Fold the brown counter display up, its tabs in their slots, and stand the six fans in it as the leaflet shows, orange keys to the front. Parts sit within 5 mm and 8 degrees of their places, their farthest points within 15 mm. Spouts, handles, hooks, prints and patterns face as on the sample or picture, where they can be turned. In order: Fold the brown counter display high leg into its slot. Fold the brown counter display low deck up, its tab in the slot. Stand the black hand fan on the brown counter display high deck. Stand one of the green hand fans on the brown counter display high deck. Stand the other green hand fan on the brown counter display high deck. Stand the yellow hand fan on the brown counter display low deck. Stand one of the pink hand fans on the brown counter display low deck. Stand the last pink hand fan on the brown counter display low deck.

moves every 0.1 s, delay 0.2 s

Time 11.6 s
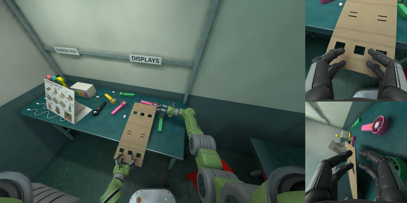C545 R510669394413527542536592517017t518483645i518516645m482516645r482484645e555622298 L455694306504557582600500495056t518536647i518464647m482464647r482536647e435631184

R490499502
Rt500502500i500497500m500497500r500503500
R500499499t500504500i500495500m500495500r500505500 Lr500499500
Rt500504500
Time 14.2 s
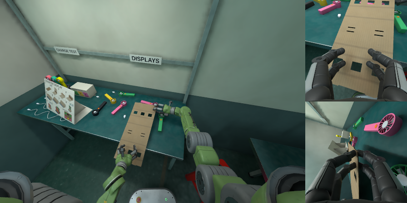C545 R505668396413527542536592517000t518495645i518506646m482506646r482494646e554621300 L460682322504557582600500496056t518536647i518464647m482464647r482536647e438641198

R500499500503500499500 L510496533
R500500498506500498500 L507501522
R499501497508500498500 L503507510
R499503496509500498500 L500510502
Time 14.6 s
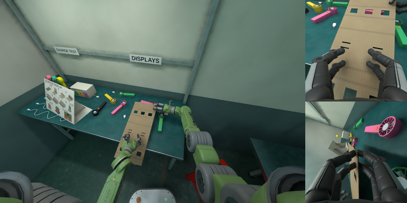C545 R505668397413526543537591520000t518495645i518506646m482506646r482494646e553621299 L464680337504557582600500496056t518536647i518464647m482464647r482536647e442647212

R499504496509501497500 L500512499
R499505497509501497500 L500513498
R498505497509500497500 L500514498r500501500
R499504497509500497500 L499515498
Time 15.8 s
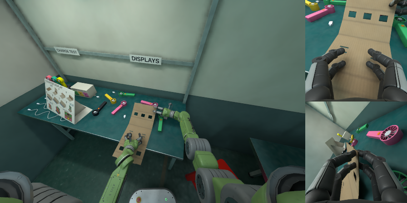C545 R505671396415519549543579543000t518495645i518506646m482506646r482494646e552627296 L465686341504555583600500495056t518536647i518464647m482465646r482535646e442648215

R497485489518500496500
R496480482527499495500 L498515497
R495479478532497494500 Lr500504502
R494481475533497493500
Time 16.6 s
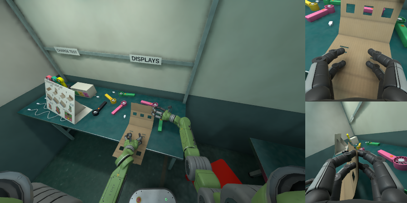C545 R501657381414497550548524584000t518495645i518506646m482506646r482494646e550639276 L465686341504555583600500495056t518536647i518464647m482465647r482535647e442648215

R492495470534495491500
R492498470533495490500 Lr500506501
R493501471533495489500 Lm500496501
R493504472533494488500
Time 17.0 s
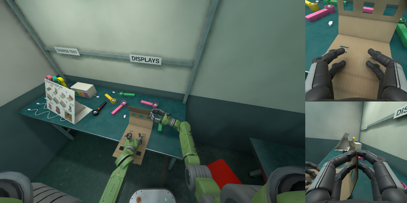C545 R497654369410487541543476587000t518495645i518506646m482505646r482494646e550643269 L465686341504555583600500495056t518536647i518464647m482465646r482535647e442648215

R493506473533494488500
R494509475533494487500 Lr500506501
R494511476533494485500
R494513477532495484500 Lm500495502r500507501
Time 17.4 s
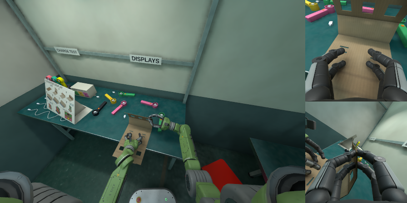C545 R494655357405487529529433568000t518495645i518506646m482505645r482493646e549645265 L465686341504555583600500495056t518536647i518464647m482465646r482535647e442648215

R494514478532495484500m500459466r500542466
R495516480532496484500
R496517482532497483500 Lr500507501
R496520483532498483500
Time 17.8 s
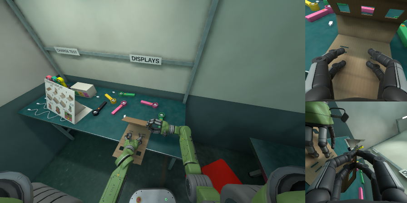C545 R491660347402498519508405532000t518494645i518506645m482504645r482493646e549646260 L465686341504555583600500495056t518536647i518464647m482465647r482535646e442648215

R496520486532499483500 Lm500494501r500507501
R498518491532501483500
R500515498532502483500i500458466m500460468r500543466 Lm500493501
R502510505532502484500
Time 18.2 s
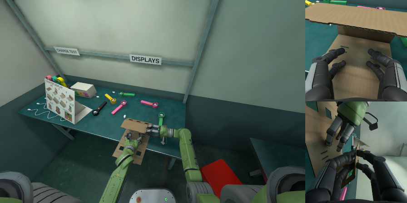C545 R490668341403513521484402487000t518494645i518505645m482504645r482493646e548648253 L465686341504555583600500495056t518536647i518464647m482465647r482535646e442648215

R503507511532502485500 Lr500508501
R504505515533503486500r500544464 Lm500493501
R505504517531504487500
R505503515526504489500i500459467m500462469 Lm500492502
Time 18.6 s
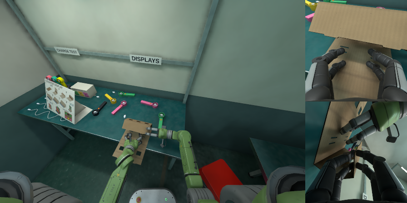C545 R490671345407521532465423447000t519494645i518505645m482503645r482492647e548649249 L465686341504555583600500495056t518536647i518464647m482465646r482535646e442648215

R504501513517503492500t500522486i500467477m500469478r500536475
R503497510501501499500t500508496i500487494m500488494r500514494
R503493509485499506500t500499500i500500501m500501500r500500501
R503490510471497513500i500501500r500500499 Lr500509502
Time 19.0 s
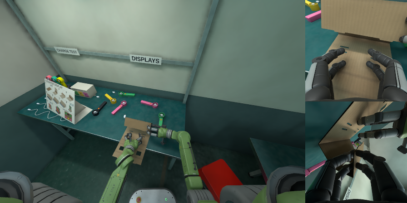C545 R492671350410522539456441432000t519493646i518505645m482503645r482491647e548649250 L465686341504555583600500495056t518536647i518464647m482465646r482535646e442648215

R504488512462496517500t500499500i500502500m500502500r500500499 Lm500491501
R504488514458497518500t500499499i500502499m500502500r500500498
R504488517457497519500t500494500i500505500m500508501r500495499 Lm500491501
R504489519457498520500t500491501i500510500m500512501r500491499
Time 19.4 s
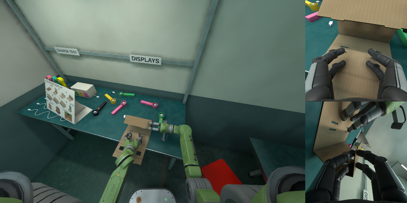C545 R493666354405516525476408469002t519491646i518509646m482506645r482488648e549646262 L465686341504555583600500495056t518536647i518464647m482465647r482535647e442648215

R505490520457500520500t500492501i500511500m500511501r500492499 Lr500510501
R505492522457501519500i500510501r500496500 Lm500491501r500511501
R505494524457502519500i500507500m500504500
R506496525457504519500t500499500i500502500m500502500
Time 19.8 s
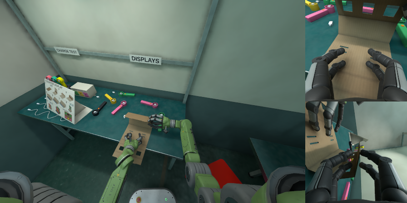C545 R495661361402501518505404529022t519482647i518520646m482517646r482481646e551642276 L465686341504555583600500495056t518536647i518464647m482464647r482535647e442648215

R508498525458505517500t500497500m500503500r500499500
R512499520466504514500i500498500 Lm500490501r500512501
R517500513475503510500
R521501504483502506500r500499500
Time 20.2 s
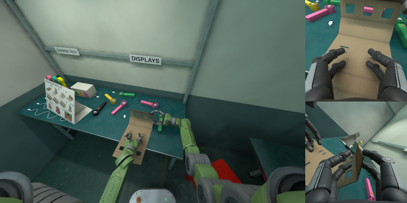C545 R499659371404489527528439574027t519479647i518522646m482520646r482480647e552639283 L465686341504555583600500495056t518536647i518464647m482465646r482535646e442648215

R523500498487501504500
R519501496481499506500
R511502497471497510500 Lm500490502r500513502
R505501500461496513500e502496501
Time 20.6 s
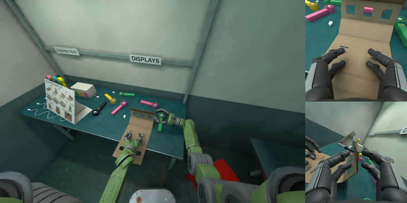C545 R508659371406488531533462587027t519479647i518521646m482521646r482479647e555639281 L465686341504555583600500495056t518536647i518464647m482464646r482535646e442648215

R500502501455495515500e500495500
R499502502453495517500 Lr500514501
R499503501452495517500 Lm500489501
R499502501452495517500
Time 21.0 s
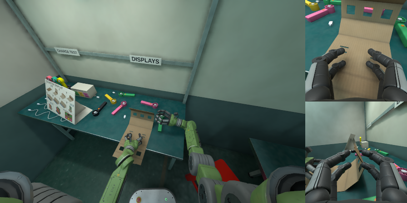C545 R510660371406486532528525593027t519479647i518521646m482521646r482479647e555638282 L465687341504555583600500495056t518536647i518464647m482465647r482535647e442648215

R499501501452495518500
R499501502452495518500e500494500 Lr500514501e500501500
R499502501452494518500 Lm500488501
R500502501453494519500 Lr500515501
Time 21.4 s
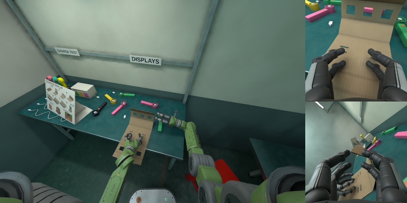C545 R510661371408485535508583555027t519479647i518521646m482521646r482479647e555637281 L465687341504555583600500495056t518536647i518464647m482465647r482535647e442648215

R500503501453494519500
R499502502453494519500
R499501502453494519500
R499501502454494520500
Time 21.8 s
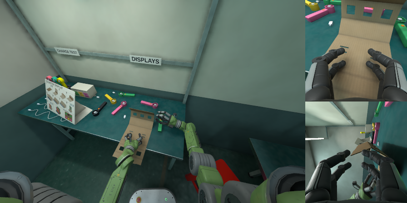C545 R510661371409484537479597491027t519479647i518521646m482521646r482479647e555635281 L465687341504555583600500495056t518536647i518464647m482465646r482535647e442648215

R500502501455494520500 Lr500516501
R500502501459494518500e500492502 Lm500487501e500501500
R500502501466495514500
R499501502480497508500
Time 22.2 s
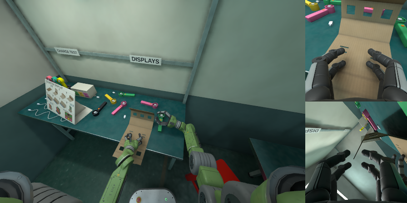C545 R510662371410483540459564435027t519479647i518521646m482521646r482479647e555633282 L465687341504555583600500495056t518536647i518464647m482465646r482535647e442648215

R499501501
R499500501499500501500
hold
hold
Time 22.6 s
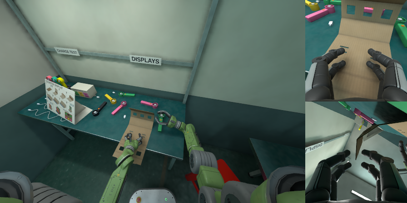C545 R510661371410483540457548424027t519479647i518521646m482521646r482479647e555632282 L465687341504555583600500495056t518536647i518464647m482465646r482536647e442648215

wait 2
R499502502 Lm500486501
hold
R499502502
hold
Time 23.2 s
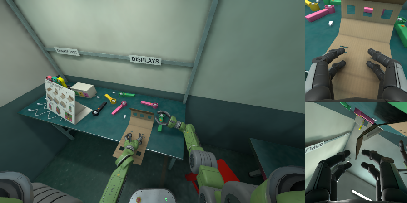C545 R510662372410483540457548424027t519479647i518521646m482521646r482479647e555632282 L465687341504555583600500495056t518536647i518464647m482464646r482536647e442648215

hold
hold
R498503506502500498500t500499500i500501500m500502500r500499500
R496505511505500497500
R495504511e499501511
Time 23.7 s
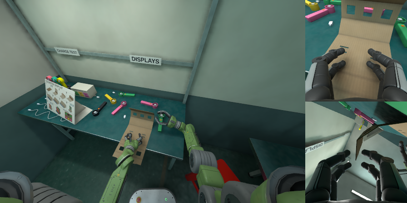C545 R510662372410483540457549424027t519479647i518521646m482521646r482479647e555631284 L465687341504555583600500495056t518536647i518464647m482464646r482536647e442648215

R493503508502500499500e498504504 Lm500486501
R487502506
R482500506
R480501506
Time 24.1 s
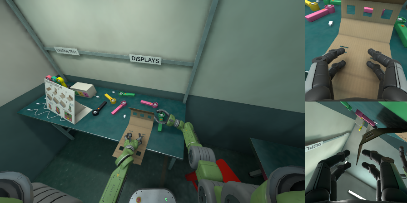C545 R506662376410483539458553426028t519478647i518522646m482522646r482478647e554631287 L465685341504555583600500495056t518536647i518464647m482464646r482537647e442648215

R482501505 Lr500514501
R489501504 Lm500485502
R496501502t500503500i500498500m500498500r500503500
Rt500505500i500496500m500496500r500505500
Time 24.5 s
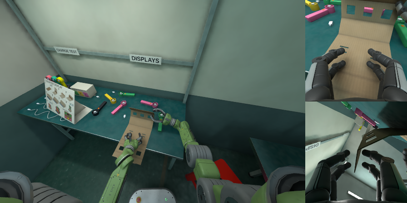C545 R500662377410483539458553426028t519478647i518522646m482523646r482478647e552630289 L465686341504555583600500495056t518536647i518464647m482464646r482537647e442648215

Rt500505500m500496500r500505500 Lr500513500
Rt500505500i500496500m500496500r500505500 Lm500485501
Rt500505500i500496500m500496500r500505500 Lr500512500
Rt500505500i500496500m500496500r500505500
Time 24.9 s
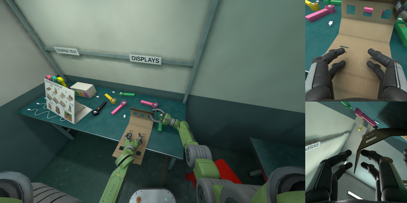C545 R500662377410483540458553426019t519483647i518518646m482519646r482483647e551630289 L465685341504555583600500496056t518536647i518464647m482464647r482539647e442648215

Rt500505500i500496500m500496500r500506500 Lr500509501
Rt500505500i500496500m500496500r500506500
Rt500505500i500496500m500496500r500506500 Lr500508501
Rt500505500i500496500m500496500r500506500 Lr500507501
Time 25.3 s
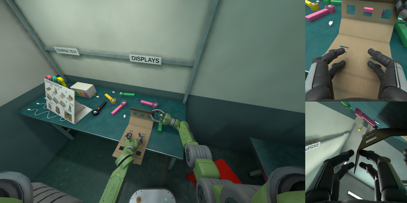C545 R500662377410483540458553426008t519490647i518514646m482514646r482489647e551630289 L465686341503555583600500496056t518536647i518464647m482464647r482539647e442648215

Rt500505500i500501500m500495500r500501499 Lm500485501
Rt500503500i500501500m500495500 Lr500506501
Rm500495500r500499499 Lm500485501
Rm500495500 Lr500506501
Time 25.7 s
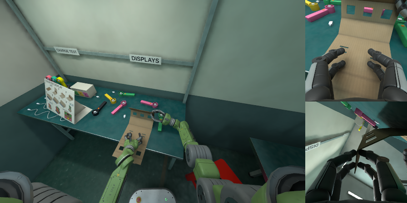C545 R500662377410483540458553426003t519496647i518514647m482509647r482491647e551630289 L465686341504555583600500496056t518536647i518464647m482464647r482539647e442648215

Rt500507497i500489496m500491496r500511496 Lr500505501
Rt500519489i500472485m500475484r500529484
Rt500528480i500459472m500462470r500542469 Lr500504501
Rt500529478i500457469m500459466r500543465
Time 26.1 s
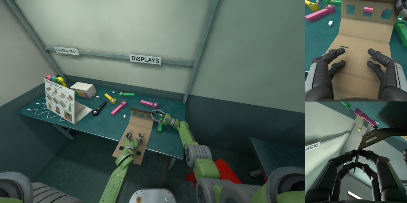C545 R500662377410483539458553426000t519498646i518512646m482506646r482492646e551630289 L465686341504555583600500496056t518536647i518464647m482464647r482538647e442648215

R499500499502500499500i500459470m500460468r500542466 Lr500503501
R497499492507499497500
R496498485514498494500 Lr500502501
R494499480520498492500r500542467
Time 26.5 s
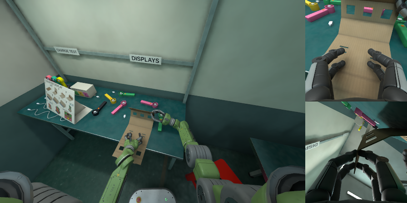C545 R499661376409483538460557428000t519499645i518510645m482505645r482493646e551631288 L465686341504555583600500495056t518536647i518464647m482463647r482538647e442648215

R494500479525498490500 Lm500486501r500502501
R494502479528497489500 Lr500501501
R494503481529497488500
R495505482528498488500 Lr500501501
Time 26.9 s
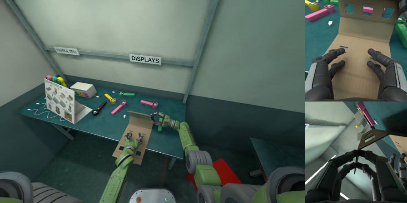C545 R497660368406484530471582451000t519499645i518510645m482505645r482494646e551634282 L465686341504555583600500495056t518536647i518464647m482463647r482538647e442648215

R495506483528499488500 Lm500487501
R495507484529499488500 Lr500500501
R495509484529499487500
R496510486528500486500
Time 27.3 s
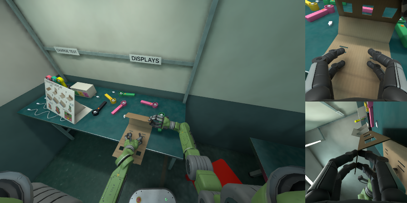C545 R495662360403490522487599489000t519499645i518510645m482505645r482494646e550636277 L465685341504555583600500495056t518536647i518464647m482463647r482538647e442648215

R496510488528501486500 Lm500488501
R497510489528502485500 Lr500499500
R497510490528503484500
R497511491528504484500
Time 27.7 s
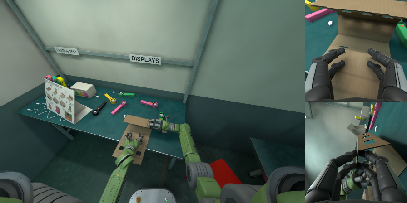C545 R493665355402501521507596529000t519499645i518510645m482505645r482494645e550639270 L465685341504555583600500495056t518536647i518464647m482463647r482538647e442648215

R498512492528505485500 Lr500498500
R498512493528505485500 Lm500489501
R498512493527506486500
R498512493527507487500 Lr500497500
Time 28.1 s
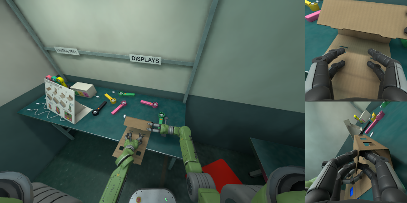C545 R492670351405513529528573562000t519499645i518511646m482506645r482494645e549641260 L465686341504555583600500495056t518536647i518464647m482463646r482538647e442648215

R498513493526509488500
R498513493525509488500t499527480i500458469m500460468r500540469 Lr500496501
R498514493524510489500
R499515494524510491500 Lm500490502
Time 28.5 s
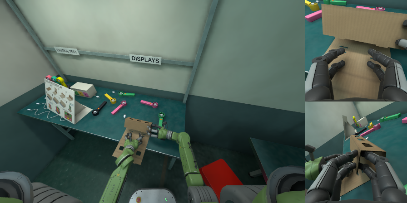C544 R491674348411516543546539580000t519500644i518511646m482507646r482495645e548644248 L465686341504555583600500495056t518536647i518464647m482463646r482538647e442648215

R499516495524509492500 Lr500496500
R500515496522507494500 Lr500495500
R500514498517505496500i500458467m500458466r500539470
R501509500510503498500
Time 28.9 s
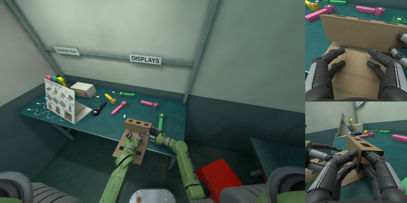C544 R491680346418511556556506582000t519500644i518511646m482508646r482495644e548647240 L466685341504555583600500495056t518536647i518464647m482463647r482538647e442648216

hold
Lm500491501r500494499
hold
R501501501501502501500 Lr500493499
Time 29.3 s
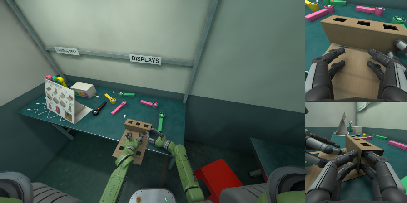C544 R491681346419508557557497582000t519500644i518511646m482508646r482495644e548647239 L466686341504555583600500495056t518536647i518464647m482463647r482538647e442648215

R501502499504502500500t500527481i500457467m500457466r500538471
R501503498506501499500
R500504498507501499500 Lr500492500
R501504498506501500500t499526481m500457464
R501504499 Lm500492502r500491500
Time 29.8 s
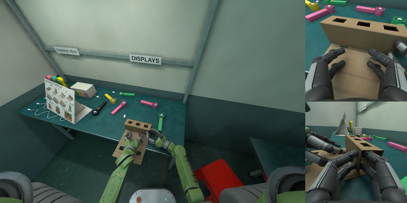C545 R490682345419506558557491582000t519500644i518511646m482508646r482495645e548648239 L466686341504555583600500495056t518536647i518464647m482463646r482538647e442648215

R501504500
R501505500m500457466r500538472 Lr500491499
R501505501
R501505501 Lr500491499
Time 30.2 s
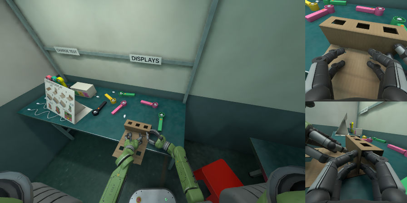C544 R490683344419504558557488581000t519500644i518511646m482508646r482495644e548648239 L466685341504555583600500495056t518536647i518464647m482463647r482537647e442648215

Ri500457466m500457464 Lm500492501
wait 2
R501507501 Lr500494500
R501509501 Lm500493501
Lr500495500
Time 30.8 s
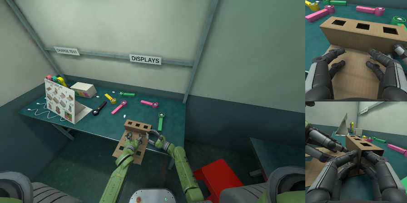C544 R490683345419504558557487581000t519500644i518511646m482508646r482495644e548648240 L465686342504555583600500495056t518536647i518464647m482463647r482534646e442648216

R502510502t500527480i500458468m500458466r500540469
Lr500496500
hold
R501510501
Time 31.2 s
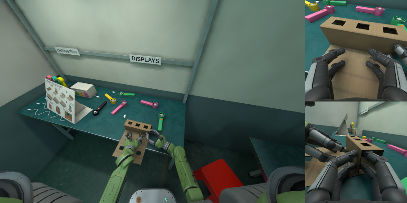C544 R490683345418504558557487581000t519500644i518511646m482508646r482495644e548649241 L466686342504555584600500495056t518536647i518464647m482463647r482534647e442649217

Lm500494501r500497500
hold
R501511501
R502513501
R502514502 Lr500498500
R501515502
R501516501
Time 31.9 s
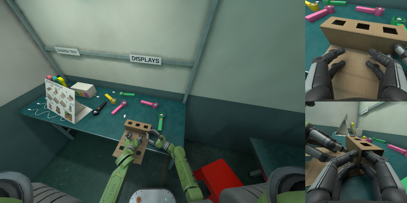C544 R490684346418503558557487581000t519500644i518511646m482508646r482495644e548649241 L466686342504555584600500495056t518536647i518464647m482463647r482535647e442649217

Lm500494501
R502516501498502500500 Lr500499500
Lm500495501
hold
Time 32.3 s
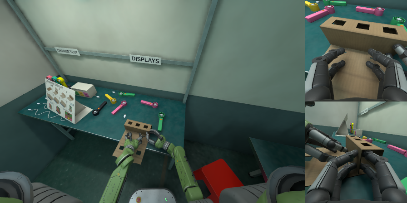C544 R490684346418503558557487581000t519500644i518511646m482508646r482495644e548649242 L465686343504555584600500495056t518536647i518464647m482464647r482535647e442649217

Lr500499500
R500502503500500500500
Lr500499500
hold
hold
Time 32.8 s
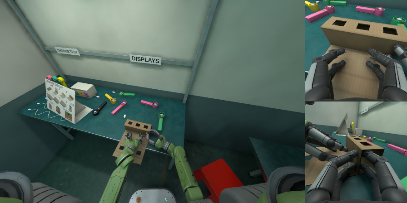C544 R490684345418505557556487582000t519500644i518511646m482508646r482495644e548649241 L465686342504555584600500495056t518536647i518464647m482464646r482535646e442649216

R499501501500500500500
Lr500500501
hold
Ri500458468
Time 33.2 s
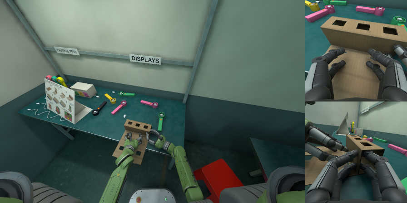C544 R490684345418505556555487582000t519500644i518511646m482508646r482495644e548648240 L465686341504555583600500495056t518536647i518464647m482464646r482535646e442648216

R499501501500500500500t500526480i500459468
Rr500539469
Rt499525480 Lr500501501
Rt499525481
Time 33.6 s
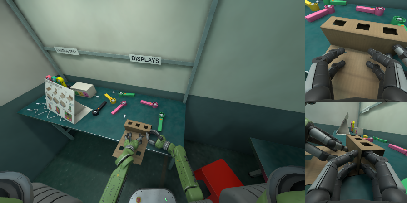C544 R490684345417506556555487583000t519500644i518511646m482508646r482496644e548648240 L465686341504555583600500495056t518536647i518464647m482464646r482535646e442648215

Rt499524481
Rt500513491i500475486m500474485r500524486
Rt500499499i500499500m500498499r500502499 Lr500502501
R499501501t500497500i500503501m500502500r500498500
Rt500497500i500504500m500502500r500497500
Rt500497500m500501500r500497500
Rt500497500i500502499m500502499r500497500
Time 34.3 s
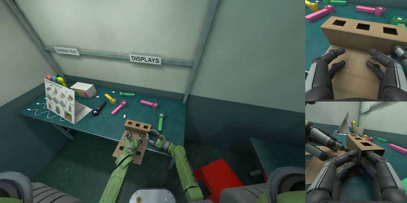C544 R490684344417506556555487582001t519497643i518514647m482510647r482494644e548648240 L465686341504555583600500495056t518536647i518464647m482464646r482535646e442648215

Rt500489501i500507500m500507499r500491501
Rt500488502i500506500m500508500r500491502 Lr500503501
Rt500490502i500503500m500506500
Rt500495502i500499500m500502501r500496501
